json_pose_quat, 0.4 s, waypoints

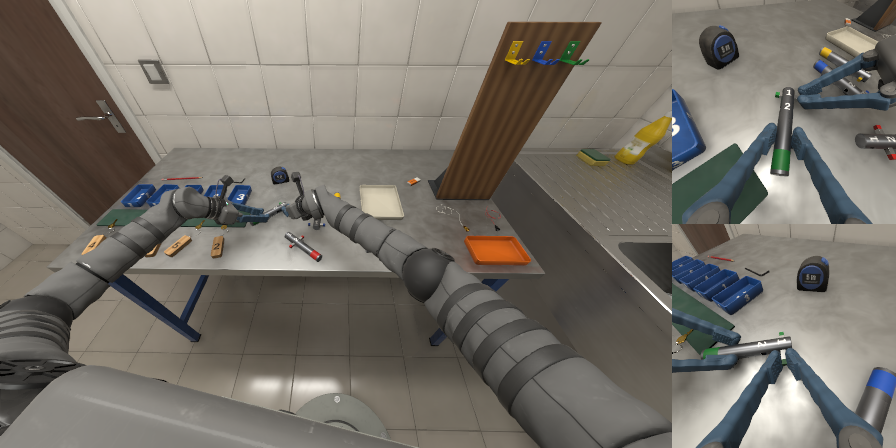R 667 306 21, 46 63 -62, 81 -59 0, 6. L 616 387 24, 61 -46 -65, -60 -80 1, 24. Head 11 46. Camera 99 16 578, 68 13 -72, 19 -98 0
{"right": {"position": [0.667, 0.306, 0.021], "rotation": [0.195, -0.804, -0.407, -0.388], "gripper": 0.006}, "left": {"position": [0.616, 0.387, 0.024], "rotation": [0.135, 0.862, -0.285, 0.397], "gripper": 0.024}, "head": [0.193, 0.802]}

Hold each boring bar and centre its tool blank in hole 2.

{"right": {"position": [0.644, 0.275, 0.021], "rotation": [0.198, -0.805, -0.402, -0.390], "gripper": 0.000}, "left": {"position": [0.616, 0.387, 0.025], "rotation": [0.135, 0.862, -0.284, 0.398], "gripper": 0.012}, "head": [0.194, 0.801]}
